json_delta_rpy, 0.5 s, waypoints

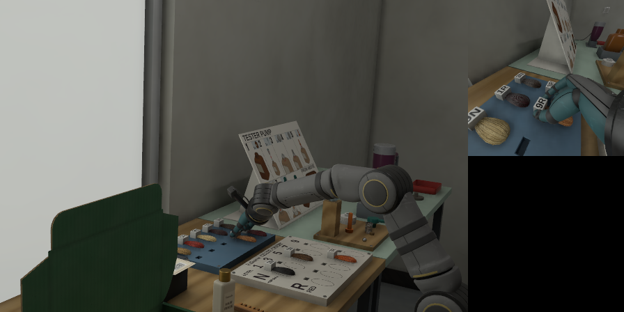R 632 -194 16, 64 0 -77, 0 -100 0, 13, tips 12 20 104, 13 57 105, 5 36 62. Base. Camera -80 1161 521, 47 -86 -19, -87 -48 5

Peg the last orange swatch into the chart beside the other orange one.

{"arm": {"position": {"x": -10.2, "y": -2.1, "z": 30.6}, "grip": 0.00, "thumb": {"thumb_x": 1.2, "thumb_y": 13.4, "thumb_z": -2.7}, "index": {"index_x": 1.2, "index_y": -10.8, "index_z": -3.1}, "middle": {"middle_x": 0.0, "middle_y": 0.1, "middle_z": -4.7}}, "base": {"forward": -0.2, "left": 0.0, "turn_left": 0.0}}
